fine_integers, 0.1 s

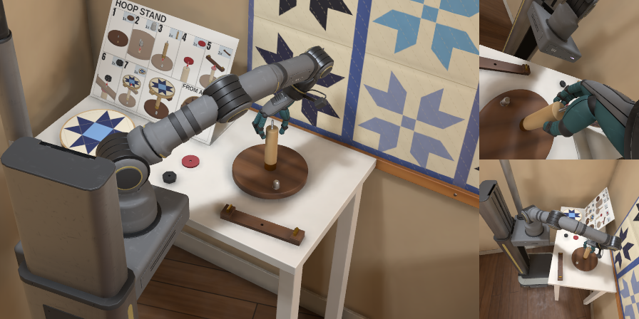R 439 -208 146, 1 1 -100, -58 81 1, 37, tips 13 15 104, 20 64 105, 5 64 106. Base. Camera -1040 -697 1425, 70 27 -66, 37 -93 1
43911,-20832,14581,-9627,29816,132,3653,1257,1468,10449,2011,6390,10540,539,6372,10552,0,0,0

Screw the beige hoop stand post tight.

43903,-20830,14540,-9676,29848,80,3401,1257,1668,10449,2011,6190,10540,539,6172,10552,3,1,1
